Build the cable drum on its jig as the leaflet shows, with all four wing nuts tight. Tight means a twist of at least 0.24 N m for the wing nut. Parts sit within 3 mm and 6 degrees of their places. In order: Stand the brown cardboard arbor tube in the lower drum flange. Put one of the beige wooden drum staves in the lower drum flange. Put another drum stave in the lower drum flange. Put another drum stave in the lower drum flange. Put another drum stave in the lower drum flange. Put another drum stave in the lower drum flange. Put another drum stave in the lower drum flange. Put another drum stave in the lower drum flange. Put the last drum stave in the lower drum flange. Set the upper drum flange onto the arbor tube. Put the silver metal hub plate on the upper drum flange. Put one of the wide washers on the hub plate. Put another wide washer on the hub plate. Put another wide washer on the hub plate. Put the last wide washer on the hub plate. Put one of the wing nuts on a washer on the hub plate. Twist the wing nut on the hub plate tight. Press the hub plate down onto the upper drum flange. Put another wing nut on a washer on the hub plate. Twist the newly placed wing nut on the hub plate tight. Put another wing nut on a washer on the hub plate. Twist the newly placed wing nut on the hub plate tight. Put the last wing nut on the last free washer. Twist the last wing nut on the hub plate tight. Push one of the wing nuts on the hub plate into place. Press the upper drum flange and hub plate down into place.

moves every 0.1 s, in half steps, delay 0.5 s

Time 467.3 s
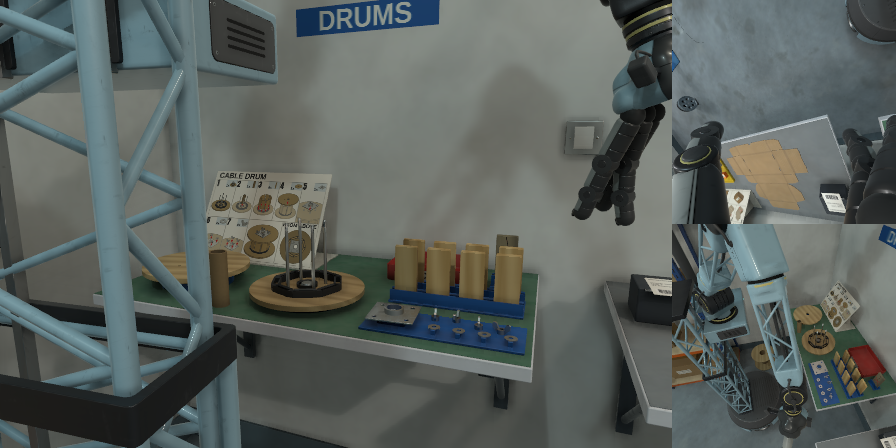C512 R604524385527594477443534574152t500407676i530624657m500590678r470624657e532358404

R460488581510506510500e482488510
R459488577510506510500e482490510
R460488574512506511500e484490508
R460488568510506510500e485492507
R462488562510504510500e487492506
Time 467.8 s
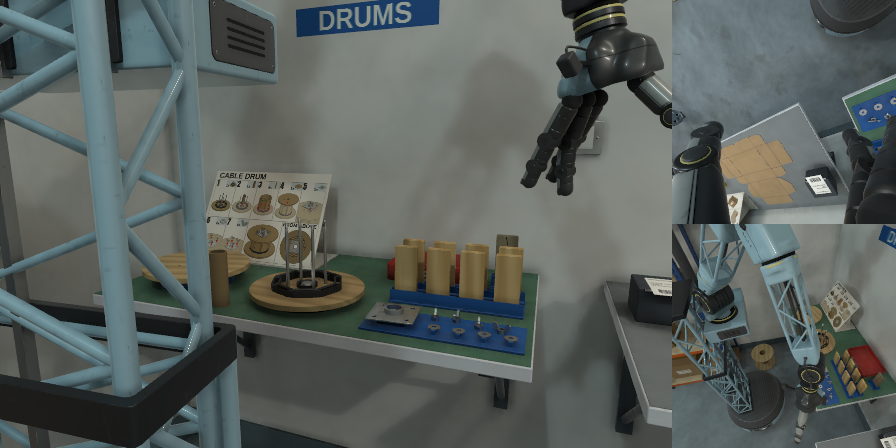C512 R595520409518597483449524582152t500407676i530624657m500590678r470624657e526354410

R463490559509504511500e488492504
R466490553508504509500e491494505
R470490545506502508500e490494503
R473492540508502506500e491494502
R478492533505502506500
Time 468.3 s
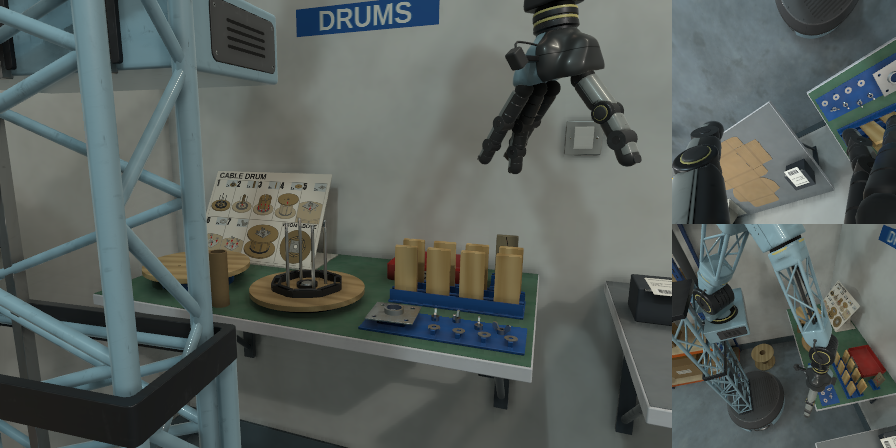C512 R585518428511599491452513587152t500407676i530624657m500590678r470624657e521351414

R482494525504500505500
R487496519504500505500
R492498512
R495498507
hold
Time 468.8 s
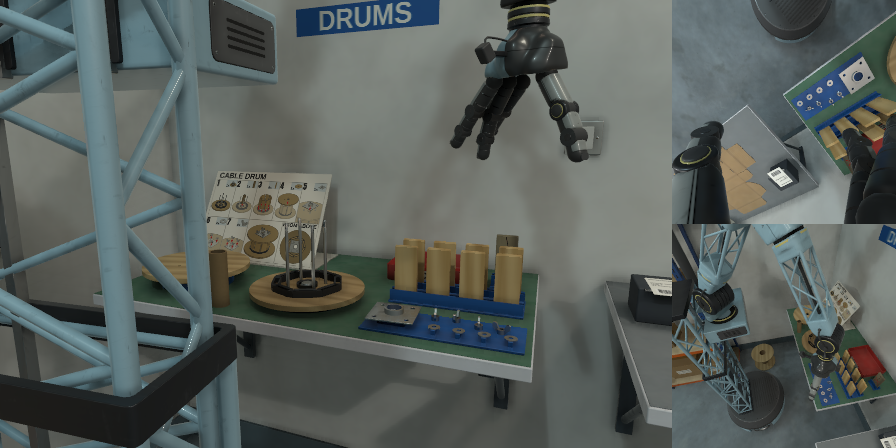C512 R575515443503600498454503589152t500407676i530624657m500590678r470624657e517349417

hold
hold
R480496511500504500500t500501500m500499500
R455494524500510500500t500505500m500495500
R429490540500514500500t500508500m500492500
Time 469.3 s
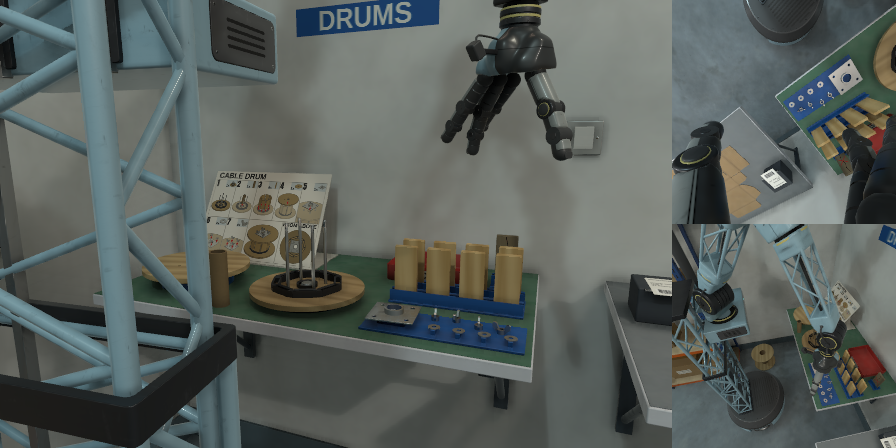C512 R572514447500600499454500589152t500407676i530624657m500590678r470624657e516348417

R411488549500516500500t500510500m500491500
R405488551500516500500t500510499m500491499e434476536
R404488553500516500500t500509499m500490499
R404488553500518500500t500507500m500490500
R402488551500518500500t500506500m500490500
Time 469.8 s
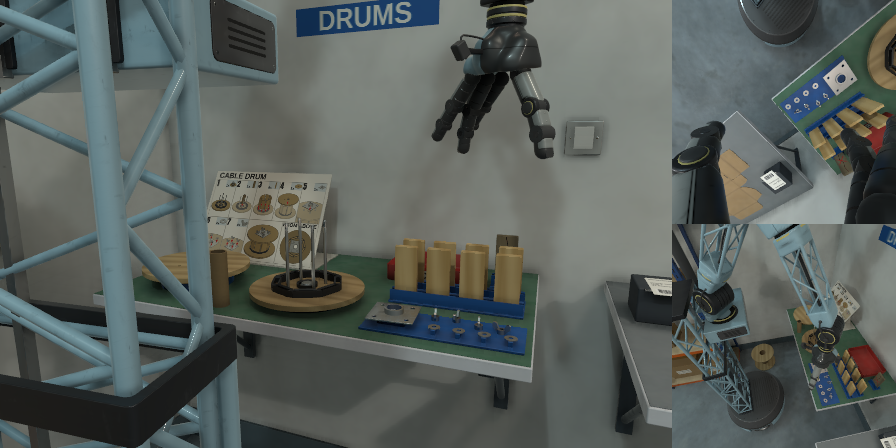C512 R568513449500600500457500590152t500409676i530624657m500588678r470624657e514347418

R402488551501516502500t500507500m500489500
R404488553501516502500t500507500m500489500
R405488552500518500500t500508500m500489500
R404488553498518501500t500508499m500489500
R402488554500516503500t500508500m500489500
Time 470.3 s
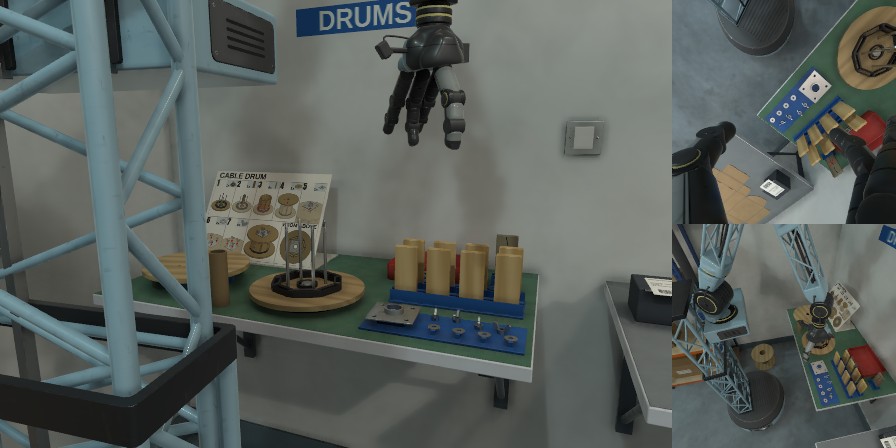C512 R540510464501600500474500597123t500424676i530624657m500570678r470624657e497341427

R404488553501516502500t500509500m500488500
R405488551500518500500t500509500m500495500
R404488553500518500500t500509500m500495500
R404488553501518502500t500509500m500497500
R405488552501516502500t500509500m500497500
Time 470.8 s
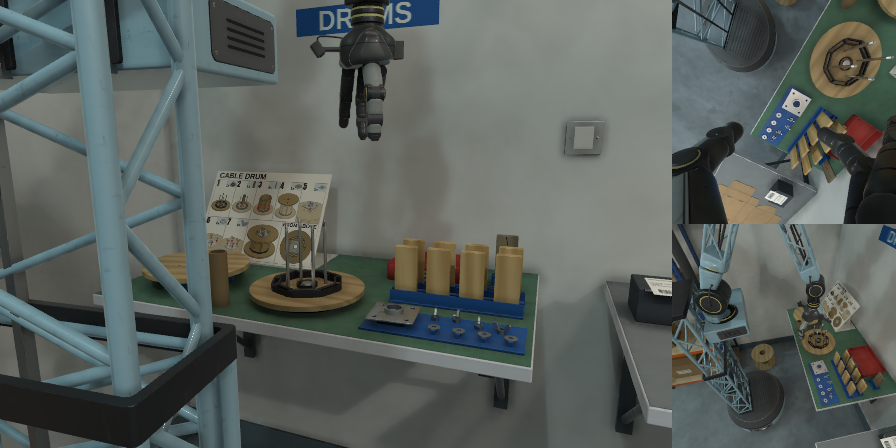C512 R513507479500600500491500600095t500435676i530624657m500553678r470624657e479338433

R405488551500516500500t500510500
R402488551500518500500t500505499i500498502m500489498r500498502
R402488554501518502500t500501500i500500499m500499500r500500499
R405488552501516502500t500502500
R405488551501516502500i500501499r500501499e443508516
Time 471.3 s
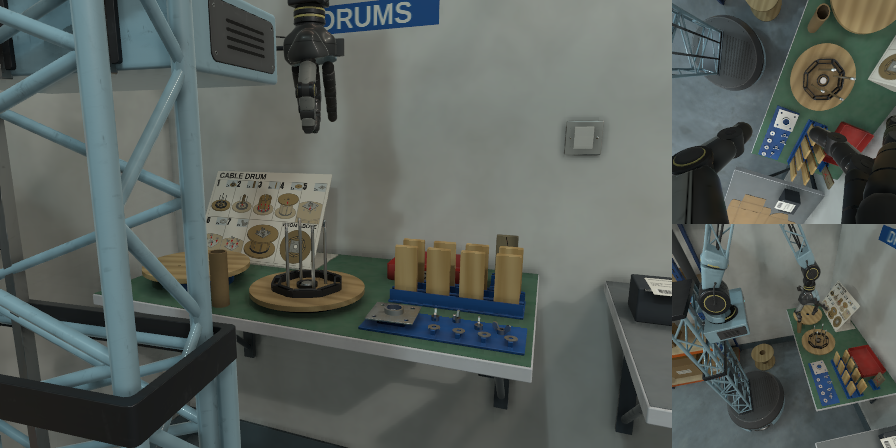C512 R487503493501600500508500600074t500447676i530624657m500544678r470624657e463336437

R402488551501518502500i500503497r500503497e443510516
R404488553500518500500i500503497r500503497
R410490548500516500500i500505496r500505496
R431492538501512502500
R452494526501508502500i500504496r500504496
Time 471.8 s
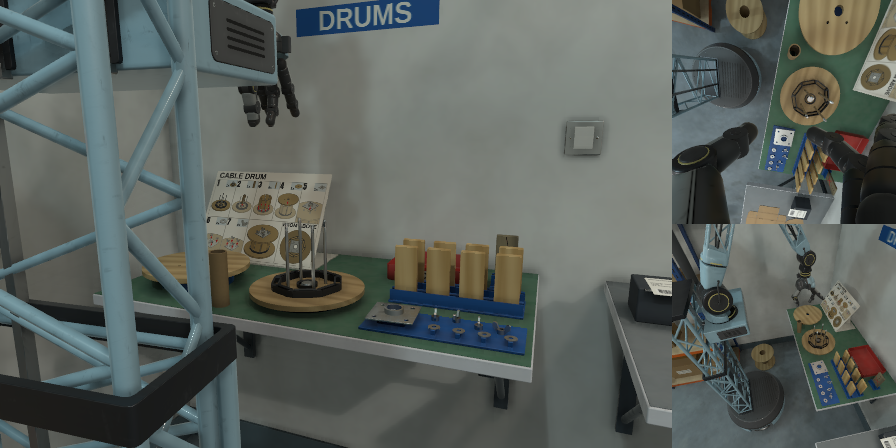C512 R461500507501600500524500597064t500454676i530621660m500541678r470621660e448337441

R477496513i500501499r500501499
hold
R502500499
hold
hold
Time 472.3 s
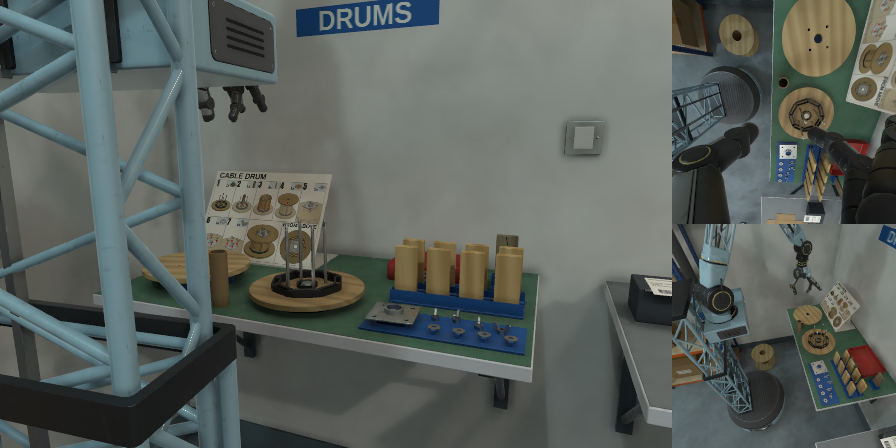C512 R438497520501600500539500592064t500455676i530625657m500542678r470625657e434340445

hold
R500502500
R500508500e499508498
R500518500e499518498
R500526500e500528497
R502534499e502534499
